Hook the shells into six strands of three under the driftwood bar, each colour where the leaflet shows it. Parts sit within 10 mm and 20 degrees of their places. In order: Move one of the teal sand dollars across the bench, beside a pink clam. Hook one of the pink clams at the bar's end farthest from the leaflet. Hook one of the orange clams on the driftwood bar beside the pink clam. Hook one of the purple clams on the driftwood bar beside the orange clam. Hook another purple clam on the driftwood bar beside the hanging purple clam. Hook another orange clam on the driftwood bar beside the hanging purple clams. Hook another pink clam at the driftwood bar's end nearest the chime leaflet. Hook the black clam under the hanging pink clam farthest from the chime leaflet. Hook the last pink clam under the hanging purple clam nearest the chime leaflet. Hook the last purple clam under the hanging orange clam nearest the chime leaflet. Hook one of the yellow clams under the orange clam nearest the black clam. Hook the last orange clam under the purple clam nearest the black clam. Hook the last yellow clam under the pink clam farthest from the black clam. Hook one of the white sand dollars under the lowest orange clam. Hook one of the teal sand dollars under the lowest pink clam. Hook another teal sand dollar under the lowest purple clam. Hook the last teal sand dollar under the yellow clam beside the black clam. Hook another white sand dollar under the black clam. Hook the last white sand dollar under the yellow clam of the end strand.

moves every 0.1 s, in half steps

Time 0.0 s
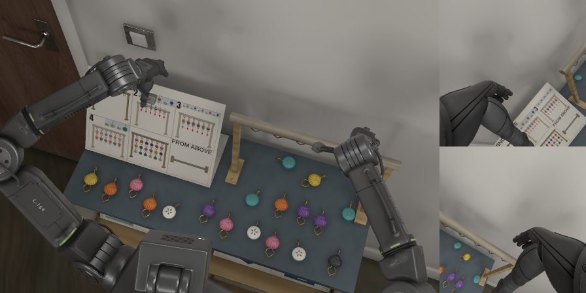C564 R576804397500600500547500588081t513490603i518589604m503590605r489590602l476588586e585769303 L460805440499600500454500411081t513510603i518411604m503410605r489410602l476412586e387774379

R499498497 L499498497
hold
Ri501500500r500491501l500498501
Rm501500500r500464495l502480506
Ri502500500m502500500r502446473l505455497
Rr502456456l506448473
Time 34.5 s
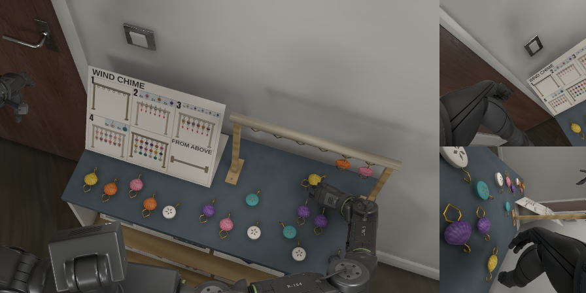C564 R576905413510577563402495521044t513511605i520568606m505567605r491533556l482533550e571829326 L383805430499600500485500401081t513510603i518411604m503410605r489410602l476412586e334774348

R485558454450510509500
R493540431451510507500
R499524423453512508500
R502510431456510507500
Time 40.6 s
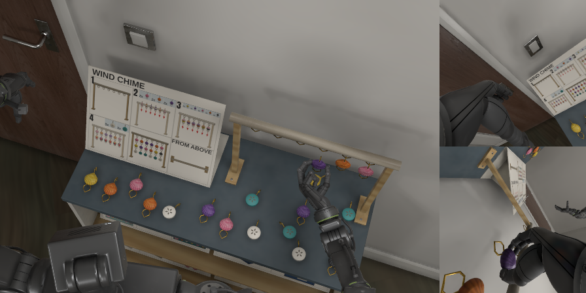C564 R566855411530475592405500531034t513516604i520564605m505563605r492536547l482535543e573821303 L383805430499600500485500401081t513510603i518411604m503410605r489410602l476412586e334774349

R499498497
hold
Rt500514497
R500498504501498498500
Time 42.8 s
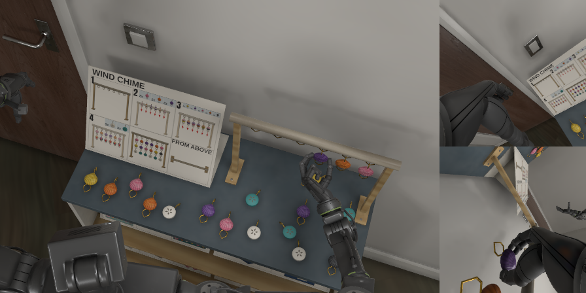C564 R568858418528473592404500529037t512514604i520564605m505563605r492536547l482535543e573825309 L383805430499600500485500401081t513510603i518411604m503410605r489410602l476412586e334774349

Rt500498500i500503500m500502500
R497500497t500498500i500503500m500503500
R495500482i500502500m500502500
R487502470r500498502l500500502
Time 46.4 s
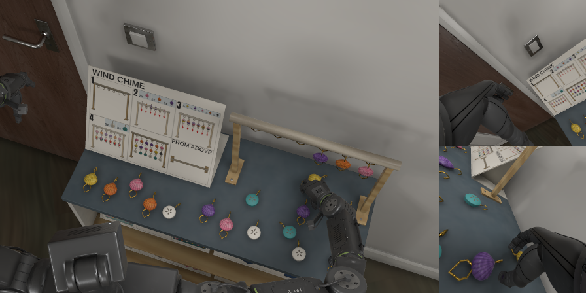C564 R568914411501599512453490588043t513512604i520567605m505567605r492534555l482533550e570836323 L383805430499600500485500401081t513510603i518411604m503410605r489410602l476412586e334774348

R475488452478460501500
R479490462483464499500
R486494476490476498500
R492496488495486498500
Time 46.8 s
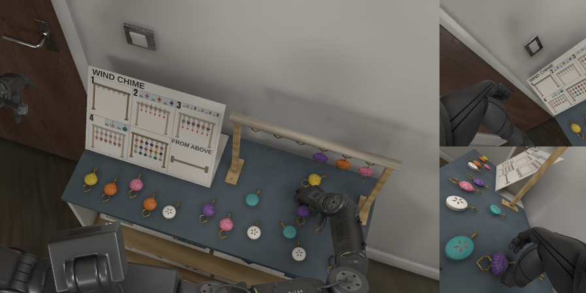C564 R564913404500600501436499577043t513512604i520567605m505567605r492534555l482533550e571835323 L383805430499600500485500401081t513510603i518411604m503410605r489410602l476412586e334774348

hold
hold
hold
R498510499t500497500i500503500m500503500
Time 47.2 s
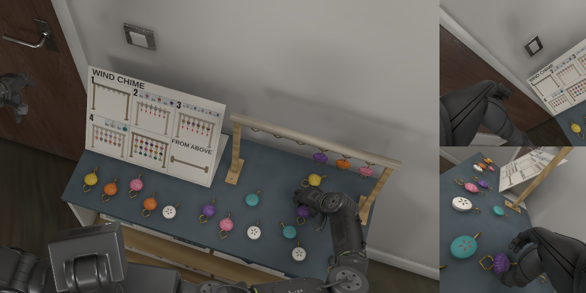C564 R564913404501600500435500576043t513512604i520567605m505567605r492534555l482533550e571835323 L383805430499600500485500401081t513510603i518411604m503410605r489410602l476412586e334774348

R497522501t500496500i500504500m500504500
R497534501499500502500
R498538499
R500530500
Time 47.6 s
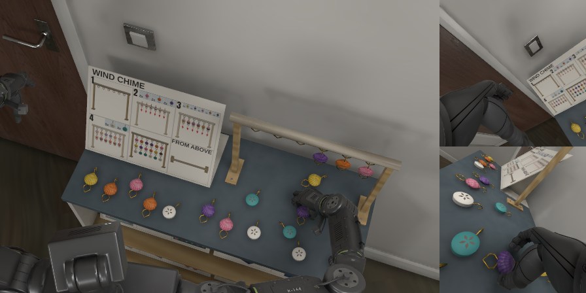C564 R564918404500600500434500576050t513508604i520571605m505571605r492534555l482533550e570837325 L383805430499600500485500401081t513510603i518411604m503410605r489410602l476412586e334774348

hold
hold
hold
hold
R499502497t500507500i500494500m500495500
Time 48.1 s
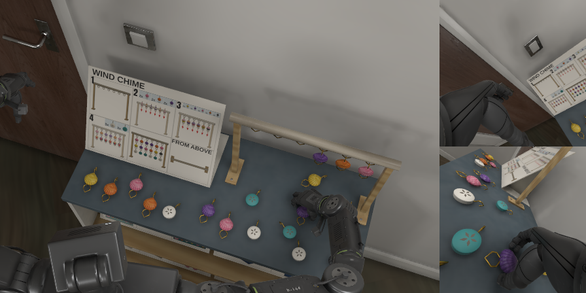C564 R564920404500600500435500576050t513508604i520571605m505571605r492534555l482533550e569839326 L383805430499600500485500401081t513510603i518411604m503410605r489410602l476412586e334774348

R499506497t500512500i500489500m500489500
R499506497501498498500t500513500i500488500m500488500
Rt500504500i500495500m500494500
Rt501505499i499498499m500501499r500500499
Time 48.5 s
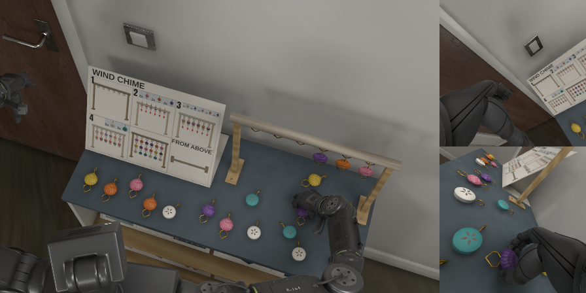C564 R564920404500600500434500575035t512515605i521563606m505562606r492534555l482533550e569839326 L383805430500600500485500401081t513510603i518411604m503410605r489410602l476412586e334774348

R499502497500500500500t501511498i499496499m500499499r500500497l500500498
Rt501515497i499494499m500497499l501500498
R499498497i499493499m500495499
R499486497t502515497i499490498m500493498r500500498l501500498
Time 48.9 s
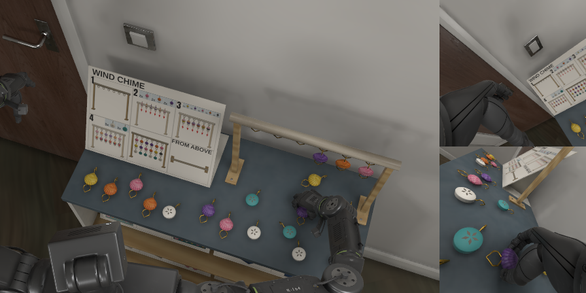C564 R564920404500600500434500575034t512517604i520564605m505563605r492534553l483533548e569839326 L383805430499600500485500401081t513510603i518411604m503410605r489410602l476412586e334774348

R498472499r500500498
R493458501510500498500r500500498l500500498
R487448505522500494500r500500498l500500498
R480438511534498493500
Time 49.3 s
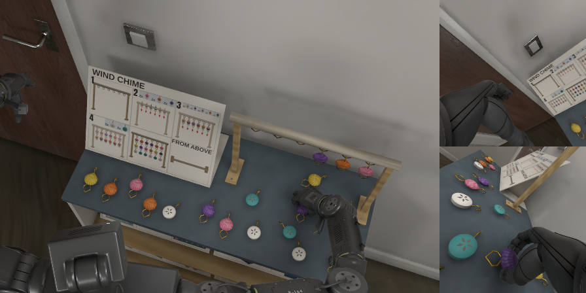C564 R563914405502600507434496575034t513516604i521563605m505562605r492534550l483533545e570836323 L383805430499600500485500401081t513510603i518411604m503410605r489410602l476412586e334774348

R476430520542498490500t501515497r499500498l500500498
R473428527544498489500
R472426534546498490500
R473428536546498490500r500501499l500501499
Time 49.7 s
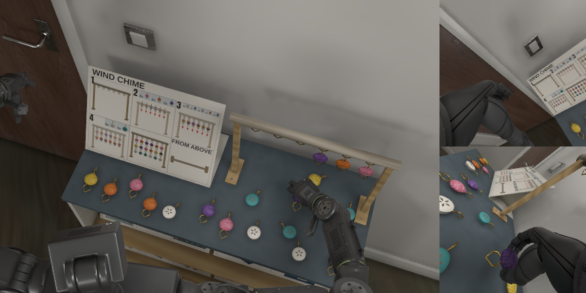C564 R559902410508595532432482571034t512516604i521563605m505562605r491534548l482533544e572832316 L383805430499600500485500401081t513510603i518411604m503410605r489410602l476412586e334774348

R473428536547498488500
R475426533547500488500
R471426531547500488500
R469424526547500488500
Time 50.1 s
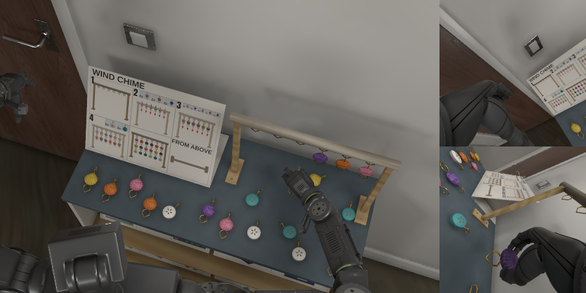C564 R555890417513582555430468564034t512516604i521563605m505562605r492535548l482534543e573830312 L383805430499600500485500401081t513510603i518411604m503410605r489410602l476412586e334774349

R468424523548498486500r500501499l500501499
R469422515548500486500
R472422509546500485500
R478420501546502485500
